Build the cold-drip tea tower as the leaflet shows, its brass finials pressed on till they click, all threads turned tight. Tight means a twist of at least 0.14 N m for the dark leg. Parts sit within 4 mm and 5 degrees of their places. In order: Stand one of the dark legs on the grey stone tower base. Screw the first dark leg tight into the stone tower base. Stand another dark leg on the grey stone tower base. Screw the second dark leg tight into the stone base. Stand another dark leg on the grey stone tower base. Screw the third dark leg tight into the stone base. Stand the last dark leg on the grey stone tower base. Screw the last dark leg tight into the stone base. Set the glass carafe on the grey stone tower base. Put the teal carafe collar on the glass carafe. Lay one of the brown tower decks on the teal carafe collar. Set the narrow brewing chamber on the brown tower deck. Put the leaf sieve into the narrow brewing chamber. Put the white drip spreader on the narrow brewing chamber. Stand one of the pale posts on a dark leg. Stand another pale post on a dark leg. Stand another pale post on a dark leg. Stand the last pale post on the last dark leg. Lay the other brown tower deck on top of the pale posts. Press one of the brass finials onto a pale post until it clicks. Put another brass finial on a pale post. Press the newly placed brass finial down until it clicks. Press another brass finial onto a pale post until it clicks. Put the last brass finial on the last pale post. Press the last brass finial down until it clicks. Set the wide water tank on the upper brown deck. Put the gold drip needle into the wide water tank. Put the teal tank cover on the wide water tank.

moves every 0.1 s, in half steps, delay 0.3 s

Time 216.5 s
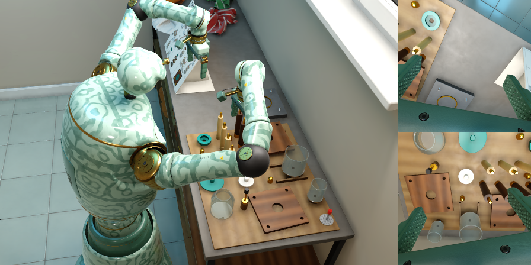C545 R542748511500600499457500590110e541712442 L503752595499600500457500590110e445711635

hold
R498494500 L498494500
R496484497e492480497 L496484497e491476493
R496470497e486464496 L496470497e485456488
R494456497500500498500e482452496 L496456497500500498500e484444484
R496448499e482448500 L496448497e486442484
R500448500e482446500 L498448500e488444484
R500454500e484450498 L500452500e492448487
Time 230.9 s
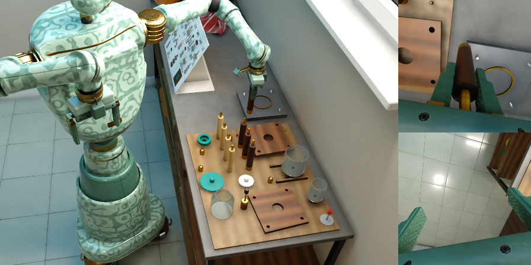C545 R436709461500600499579501562110e365668459 L564790604499600500481500598025e518708654

L524498543500460500500
L526498543500460500500
L524498543500462500500
L524498545500462500500
L524498545500460498500
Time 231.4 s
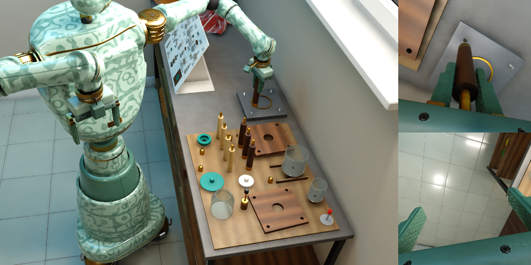C545 R436709461500600499579501562110e365668459 L570789615499600500447500585025e516707655

L524498545502460498500
L524498543502460500500
L526498543500462500500
L526498543500462500500
L524498543500460498500e506508497
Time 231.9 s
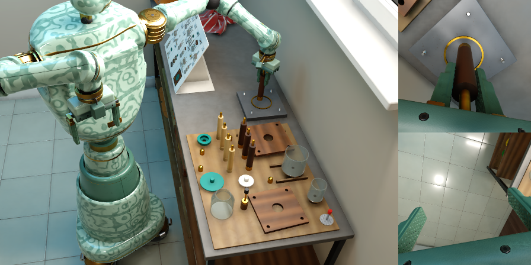C545 R436709461500600499579501562110e365668459 L577789627500600500421500561025e516707655

L524498543500460498500e506510497
L524498543500460500500
L524500543500462500500
L524502543500462500500
L524502545502460500500
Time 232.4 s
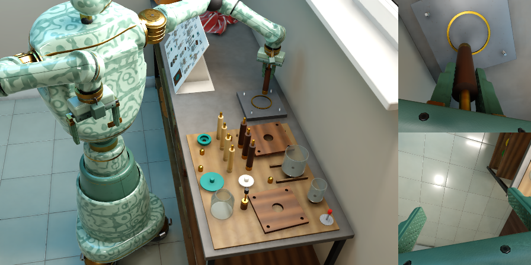C545 R436709461500600499579501562110e365668459 L584789638500600500404500529025e518708654

L524504543502462500500
L524510541500464498500
L521512538500466498500
L514508528502476500500
L510504517502486500500
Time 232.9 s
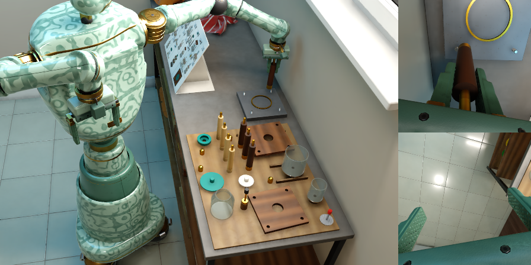C545 R436709461500600499579501562110e365668459 L590791649500600499400500495025e523710648

hold
L500500502500498498500
hold
hold
hold
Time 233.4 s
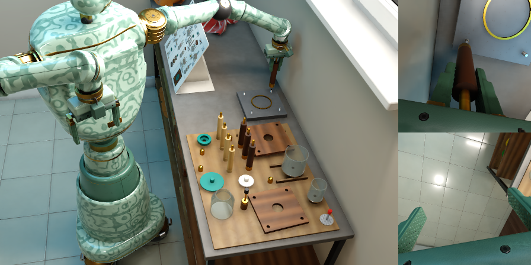C545 R436709461500600499579501562110e365668459 L593793653500600500402500482025e525712645

hold
L499500494
L498504488
L500506486500498502500
L500504486
hold
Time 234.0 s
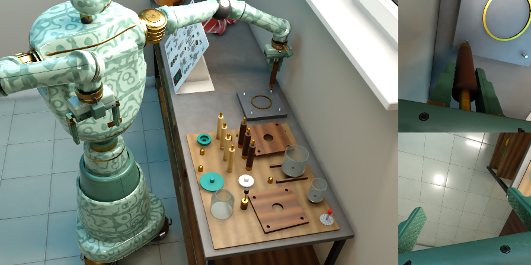C545 R436709461500600499579501562110e365668459 L592793652500600500402500482025e525712645

hold
L498498500
hold
hold
L500500500
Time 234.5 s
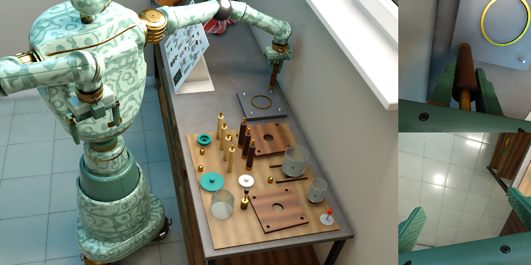C545 R436709461500600499579501562110e365668459 L592794650499600500402499481025e526713644

L500502500
L500506500
L498508500
L498510500
L500508500
L500508500
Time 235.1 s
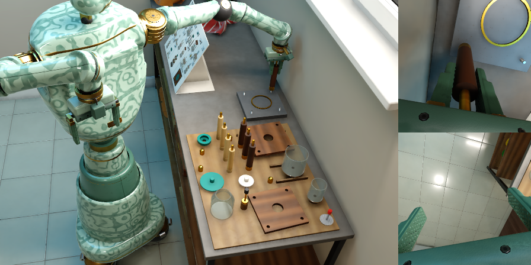C545 R436709461500600499579501562110e365668459 L593795650499600500402499482025e526713643

L500508500
L498510498
L498510500
L498498500
hold
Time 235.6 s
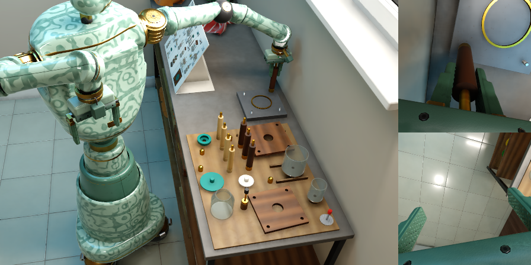C545 R436709461500600499579501562110e365668459 L593798650499600500402500481025e527714642

hold
hold
hold
hold
L498498500500508500500
L498498498500544500500
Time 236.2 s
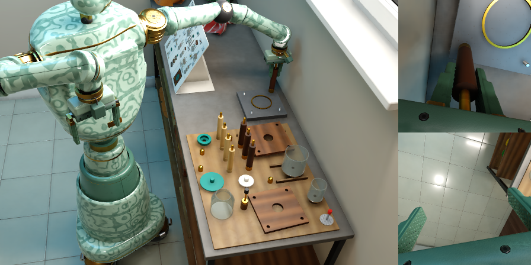C545 R436709461499600499579501562110e365668459 L593798650500600500402500481025e527714642

L498498498500582500500
L498498498500604500500
L498498500500608500500
L498498500500610500500
L498498498500610500500
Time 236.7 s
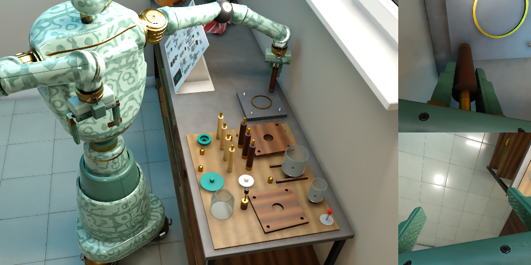C545 R436709461499600499579501562110e365668459 L593798650500600500404500529025e527714642

L498498498500610500500
L498498500500608500500
L498498500500608500500
L498498500500610500500
L498498500500610500500
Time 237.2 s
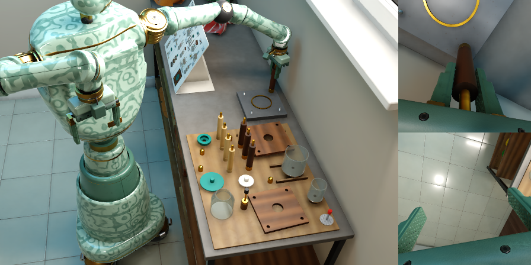C545 R436709461499600499579501562110e365668459 L593798650500600500470500595025e527714642

L498498500500610500500
L498498500500608500500
L498498500500606500500
L498498500500606500500
L498498500500608500500
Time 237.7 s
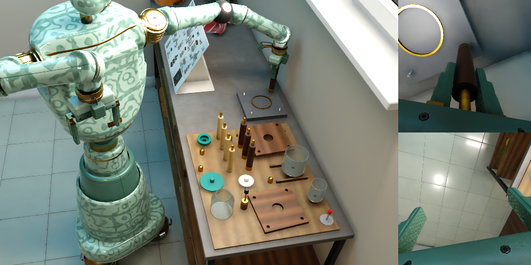C545 R436709461499600499579501562110e365668459 L593798650500600500562500578025e527715642

L498498500502610500500
L498498502502608500500
L498498502500608500500
L498498502500600500500
L498498500502564500500
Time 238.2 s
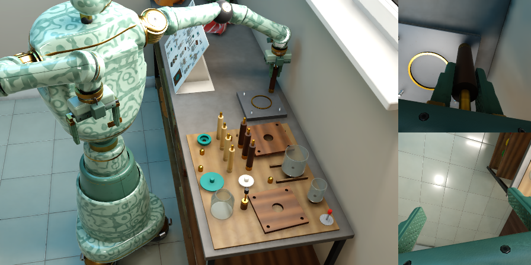C545 R436709461499600499579501562110e365668459 L593798650500600500600500493025e527715642

L498498500500526500500
hold
hold
L498498502500498500510
L498498502500498500509
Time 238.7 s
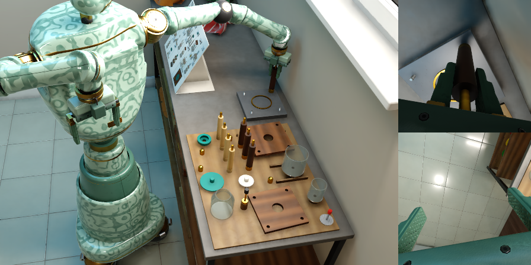C545 R436709461499600499579501562110e365668459 L593798650500600500585500447025e527715642

hold
L500500498500500500500
L500500498500494500500
L500500498500454500500
L500498500500412500500
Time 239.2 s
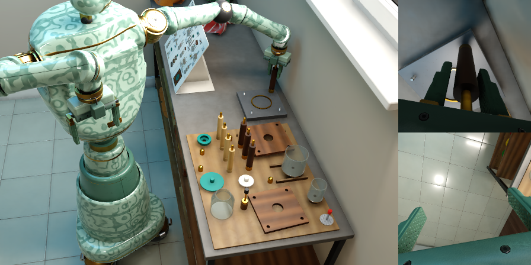C545 R436709461500600499579501562110e365668459 L592798650500600500585500448034e527715642

L500500500500388500500
L500500500500384500500
L500500500500384500500
L498498502500384498500
L498498502500384498500
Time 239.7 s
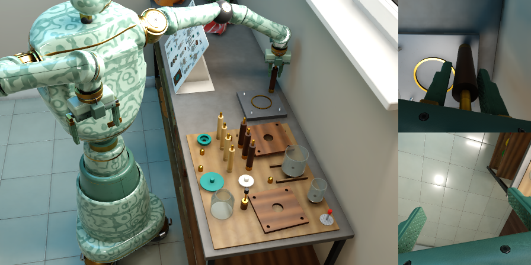C545 R436709461500600499579501562110e365668459 L593798650500600500598500518034e527715642

L498498500500384500500
L500500498498384500500
L500500500500384500500
L500498500500384500500
L498498500500384500500
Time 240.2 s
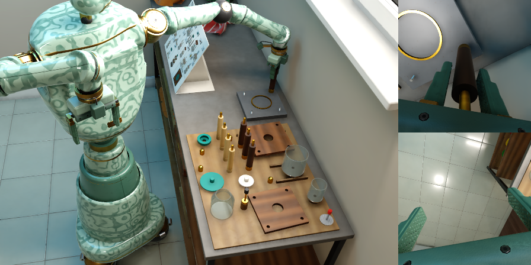C545 R436709461500600499579501562110e365668459 L593798650500600500534500594034e527715642

L498498500498384500500
L500500500500384498500
L500500500500384498500
L500498500500384500500
L498498500498384500500
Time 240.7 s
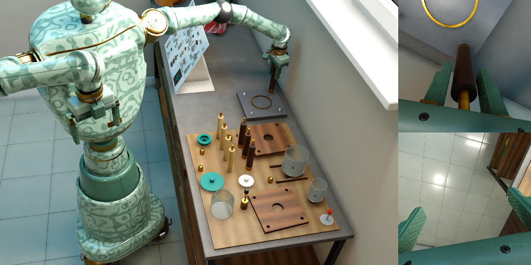C545 R436709461500600499579501562110e365668459 L593798650500600500436499577034e527715642

L500500500500384500500
L500498502500384500500
L500498500500392498500
L498498500500430498500
hold
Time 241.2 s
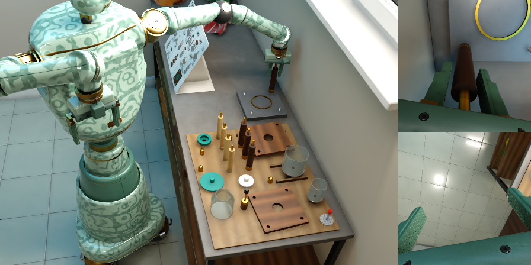C545 R436709461500600499579501562110e365668459 L593798650499600500401499483034e527715642

L500500500500496500500
L500500500500500500483
hold
hold
hold
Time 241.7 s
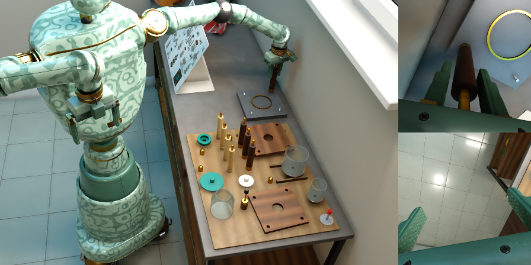C545 R436709461500600499579501562110e365668459 L593798650500600500411500454030e526715642

L498498500500508500500
L498498500500542500500
L498498500500582500500
L498498500500602500500
L498500500500604500500
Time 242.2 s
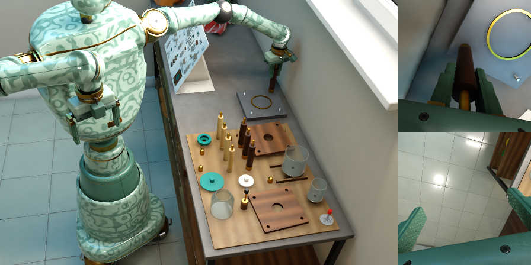C545 R436709461499600499579501562110e365668459 L593798650500600500407500464025e526715642

L498500500502606500500
L498500500502606500500
L498500500500606500500
L498500500500606500500
L498500500500606500500
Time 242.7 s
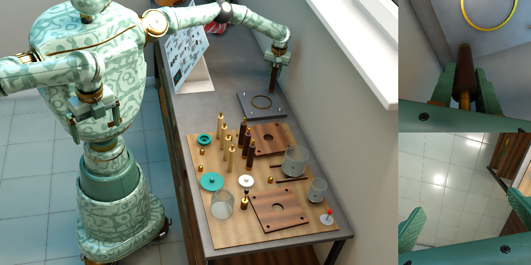C545 R436709461499600499579501562110e365668459 L593798650500600500416500554025e526715642

L498500500500606500500
L498500500500606500500
L498500500502606500500
L498500500502606500500
L498500500502604500500
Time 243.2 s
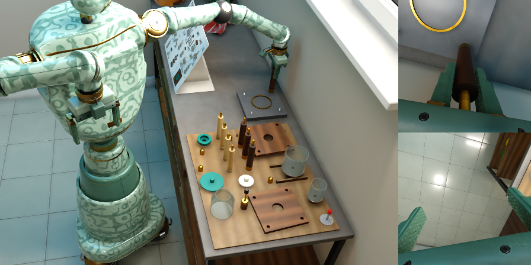C545 R436709461499600499579501562110e365668459 L593798650500600500495500600025e526715642

L498500500502604500500
L498500500502606500500
L498500500502608500500
L498500500502606500500
L498500500502604500500
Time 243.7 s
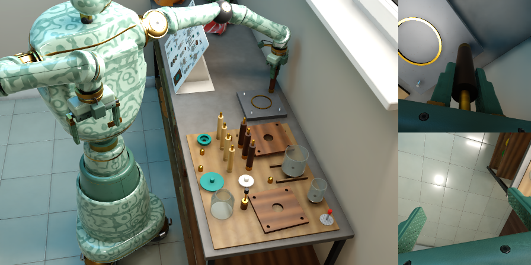C545 R436709461499600499579501562110e365668459 L593798650500600500578500562025e526715642

L498500500502606500500
L498500500502606500500
L498500500502598500500
L498500500502562500500
L498500500500526500500
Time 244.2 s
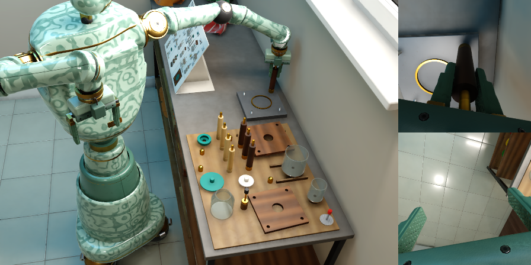C545 R436709461499600499579501562110e365668459 L593798650500600500596500472025e526715642

hold
hold
L498500500500498500510
L498500500500498500509
hold
